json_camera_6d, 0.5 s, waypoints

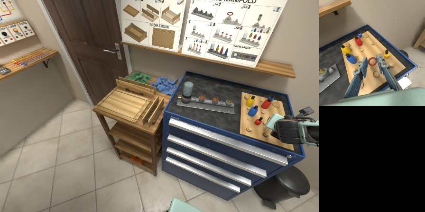R 543 78 644, 54 1 84, 73 50 -47, 31. Base. Camera 607, 0 -69 -72
{"arm": {"position": [0.543, 0.078, 0.644], "rotation": [0.426, -0.868, -0.257, 0.727, 0.497, -0.474], "gripper": 0.031}, "base": [0.000, 0.000, 0.000]}

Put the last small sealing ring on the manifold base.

{"arm": {"position": [0.422, -0.033, 0.724], "rotation": [0.302, -0.933, -0.195, 0.874, 0.353, -0.333], "gripper": 0.023}, "base": [0.000, 0.000, 0.000]}
